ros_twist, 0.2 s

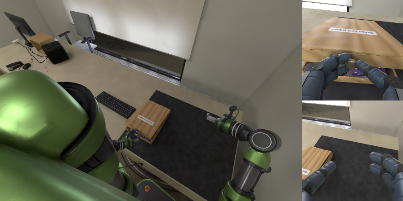R 563 -32 476, 69 33 -64, 43 -90 0, 62, tips 0 -40 145, 12 39 147, -12 39 147. L 361 371 123, 90 8 -43, 8 -100 0, 10, tips 0 14 144, 12 -13 147, -12 -14 146. Base. Head 35 52. Camera 93 44 1034, 51 36 -78, 58 -81 0

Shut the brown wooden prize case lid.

right_twist: {linear: {x: 0.000, y: 0.000, z: 0.000}, angular: {x: 0.00, y: 0.00, z: 0.00}}
right_gripper: {position: 0.062}
right_thumb: {thumb_x: 0.000, thumb_y: 0.000, thumb_z: 0.000}
right_index: {index_x: 0.000, index_y: 0.000, index_z: 0.000}
right_middle: {middle_x: 0.000, middle_y: 0.000, middle_z: 0.000}
left_twist: {linear: {x: -0.011, y: -0.006, z: -0.070}, angular: {x: -0.01, y: -0.11, z: -0.01}}
left_gripper: {position: 0.000}
left_thumb: {thumb_x: 0.000, thumb_y: 0.006, thumb_z: 0.006}
left_index: {index_x: 0.000, index_y: 0.000, index_z: 0.000}
left_middle: {middle_x: 0.000, middle_y: 0.000, middle_z: 0.000}
cmd_vel: {linear: {x: 0.000, y: 0.000}, angular: {z: 0.00}}
head: {pan: 0.00, tilt: 0.00}
